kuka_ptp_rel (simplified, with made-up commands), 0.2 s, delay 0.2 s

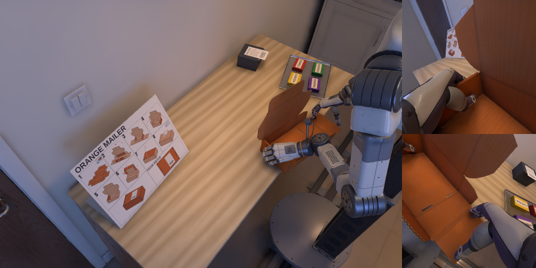R joints -31 43 -34 119 -2 -46 51, 207 -179 31, -22 13 -97, 97 14 -21, 96, tips 15 -12 123, 21 106 124, 4 96 127, -13 107 121, -28 104 102. L joints -23 12 -45 93 106 73 -46, 313 139 27, 54 1 -84, -51 -79 -34, 5, tips 20 -37 123, 20 -59 125, 4 -56 124, -12 -54 122, -29 -55 110. Torso joints 936. Base. Camera 54 896 1103, 40 -48 -78, -77 -64 0

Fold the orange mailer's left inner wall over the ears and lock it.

R: PTP_REL {A1 3.65, A2 0.94, A3 -1.49, A4 0.45, A5 1.13, A6 -3.95, A7 -3.77}
R: SET_middle({middle_x 1.2, middle_y 16.4, middle_z -2.0})
L: PTP_REL {A1 0.15, A2 -0.04, A3 -0.04, A4 -0.21, A5 0.09, A6 -0.01, A7 0.05}
L: GRIP(0.0)
L: SET_thumb({thumb_x 0.9, thumb_y -1.0, thumb_z -0.5})
